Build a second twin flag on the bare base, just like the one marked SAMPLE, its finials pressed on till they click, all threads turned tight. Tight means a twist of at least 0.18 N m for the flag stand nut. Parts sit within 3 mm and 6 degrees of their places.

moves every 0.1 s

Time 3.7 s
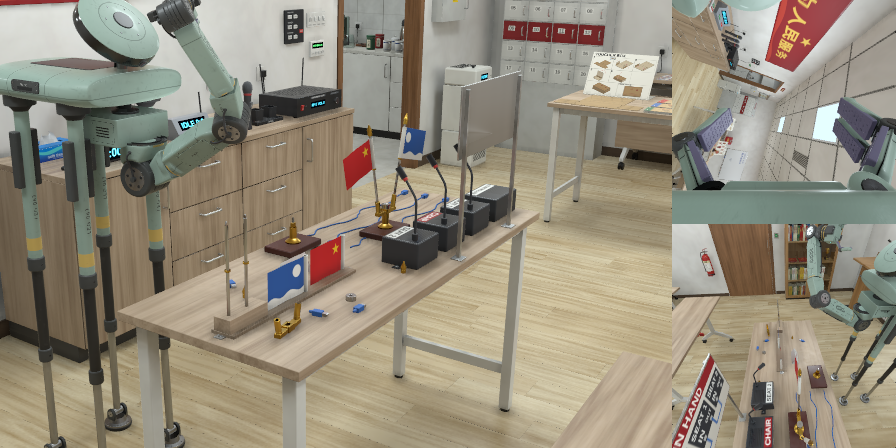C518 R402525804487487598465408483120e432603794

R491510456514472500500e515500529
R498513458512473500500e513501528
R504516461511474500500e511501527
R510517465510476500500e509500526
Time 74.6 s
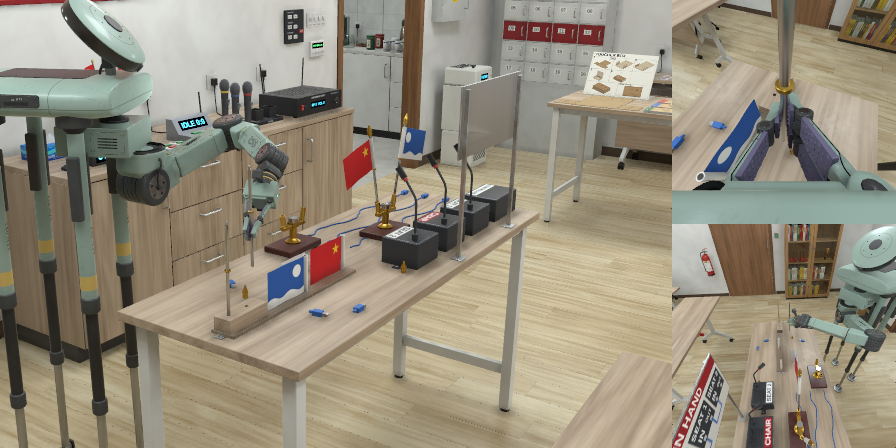C518 R449662748484556418402500519006e421627877

R504491560499498502500
R507491559498496503500e454519530
R511492559498495503500e456516524
R518492559498494504500e463517518
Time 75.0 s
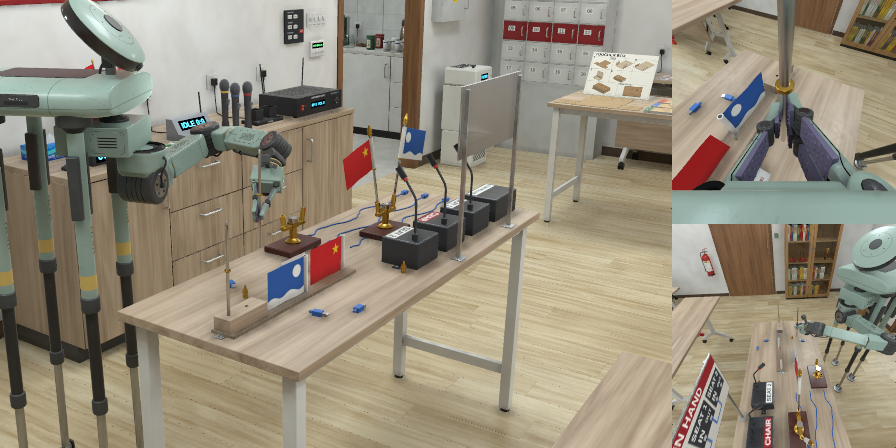C518 R453658774488553416401497512006e401635890

R524493557497493504500e471515512
R529494555497493503500
R530495554497493503500
R528495554497493503500
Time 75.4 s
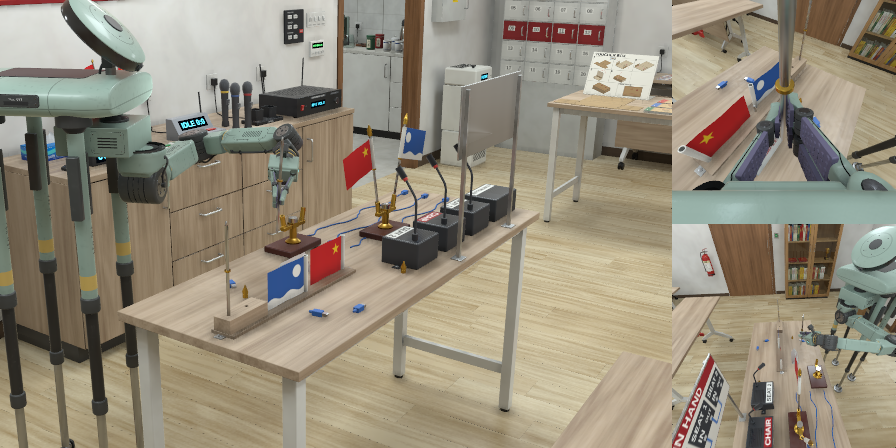C518 R464655797495548413400492501006e391642894

R526496556497493503500e489505503
R523495559497493503500
R520495558497493503500
R518495559497493503500
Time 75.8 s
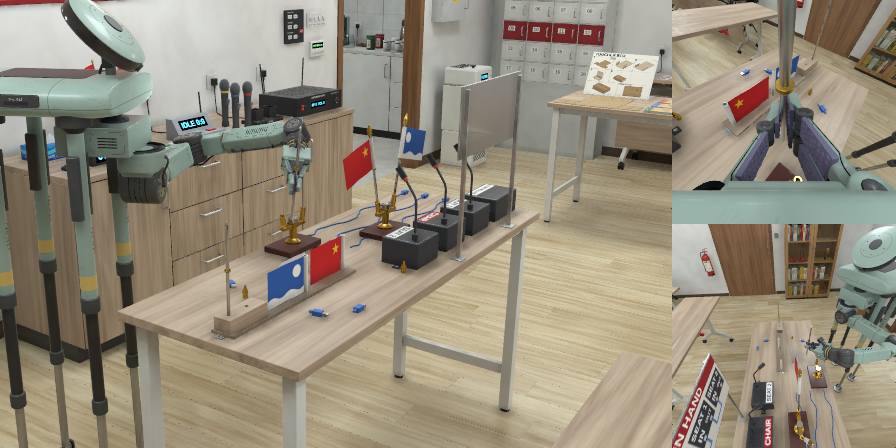C518 R474653823503544410401488491006e386645896

R516495559497494503500e495503501
R514495559497493503500e498500500
R513496560497493502500e500500500
R511496553497495502500e506500499
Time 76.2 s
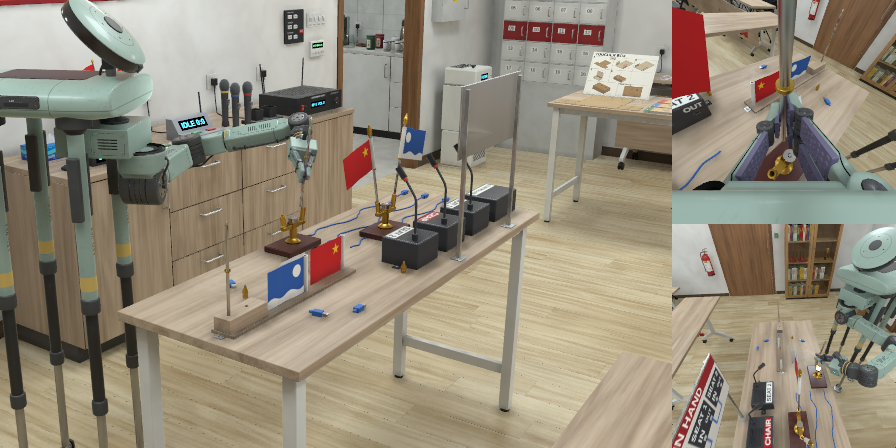C518 R479650848510539409403484483006e385646896

R509496543498497501500e509497498
R506499533e511497498
R505499523
R503499512
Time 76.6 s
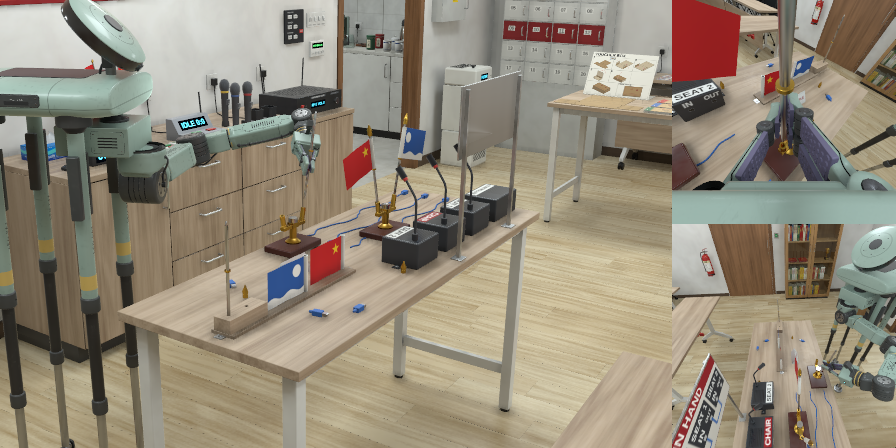C518 R481649861511538408403483481006e388645895

hold
hold
hold
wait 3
R500506499500500501500
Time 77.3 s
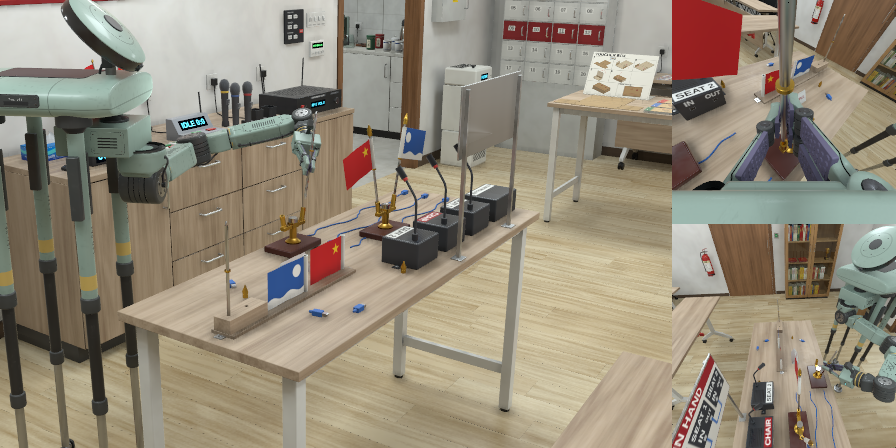C518 R482650861511539408403483481006e389645895

R499512499499500502500
R499513498
R499510498
R499508498
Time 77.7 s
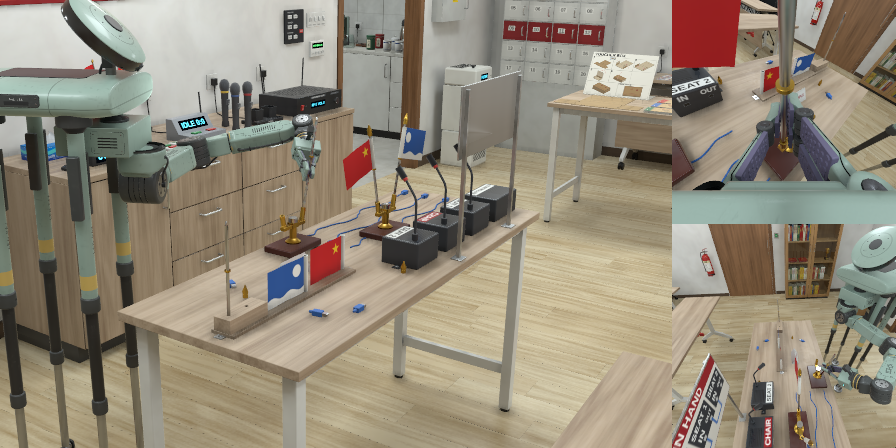C518 R481654860510538408404481481006e388647895

R498507499
R499506499
R499505500
hold
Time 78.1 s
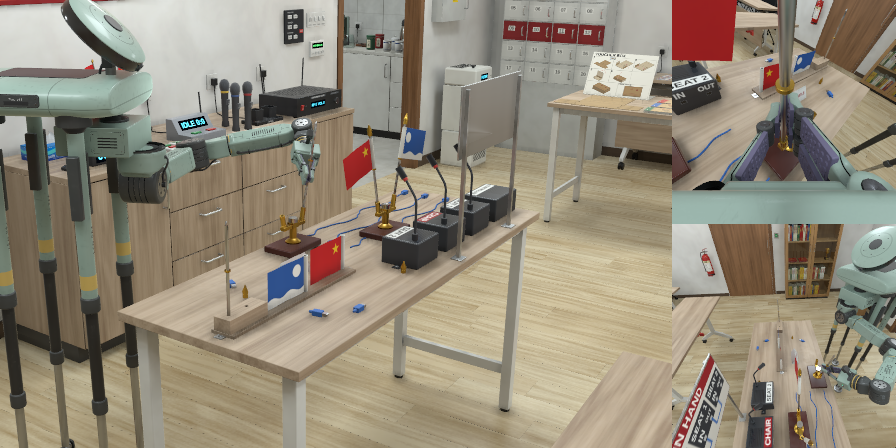C518 R481657860510538408404481481006e388649895

hold
hold
R500504499
R499508498
